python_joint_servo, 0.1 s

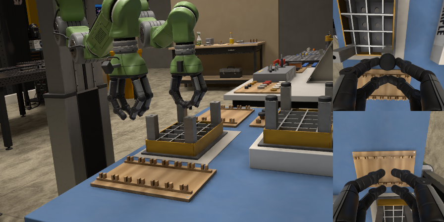R joints 33 -17 75 56 118 150 -95, 424 -423 195, 0 0 -100, -100 0 0, 10, tips 18 -13 146, 18 13 147, -18 13 146, -18 -13 146. L joints -44 28 35 41 132 132 -4, 474 -187 169, 0 1 -100, 100 0 0, 25, tips 19 18 147, 18 -23 147, -18 -6 142, -18 5 142. Torso joints 812. Base. Camera 917 -1166 385, -46 86 -21, 89 45 -7
right.servo_j([0.577, -0.293, 1.313, 0.969, 2.058, 2.623, -1.663])
right.gripper.move(0.010)
right.move_thumb(0.018, -0.013, 0.146)
right.move_index(0.018, 0.013, 0.147)
right.move_middle(-0.018, 0.013, 0.146)
right.move_ring(-0.018, -0.013, 0.146)
left.servo_j([-0.774, 0.483, 0.618, 0.717, 2.298, 2.298, -0.067])
left.gripper.move(0.025)
left.move_thumb(0.019, 0.018, 0.147)
left.move_index(0.018, -0.023, 0.147)
left.move_middle(-0.018, -0.006, 0.142)
left.move_ring(-0.018, 0.005, 0.142)
torso.move(0.812)
base.move(0.000, 0.000, 0.000)

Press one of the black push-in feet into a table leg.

right.servo_j([0.576, -0.294, 1.315, 0.968, 2.056, 2.624, -1.663])
right.move_middle(-0.018, 0.012, 0.147)
right.move_ring(-0.018, -0.012, 0.147)
left.servo_j([-0.784, 0.501, 0.561, 0.727, 2.347, 2.231, -0.011])
left.gripper.move(0.010)
left.move_thumb(0.018, -0.006, 0.135)
left.move_index(0.018, 0.013, 0.130)
left.move_middle(-0.018, 0.012, 0.132)
left.move_ring(-0.018, -0.013, 0.132)
